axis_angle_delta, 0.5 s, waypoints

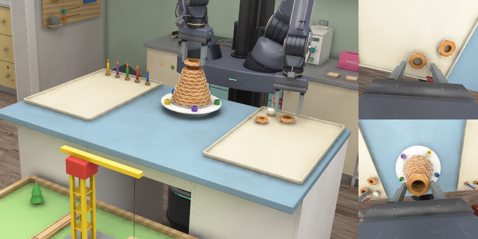R 463 29 185, 0 0 -100, -4 -100 0, 63. L 374 361 52, 0 0 -100, 17 -98 0, 67. Base. Camera 2039 865 704, -80 -45 -39, -50 86 5

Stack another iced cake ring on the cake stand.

right position: 0.0 -0.1 -0.4; gripper: 5.5
left position: -0.1 0.1 -0.7
base: 0.0 0.0 0.0
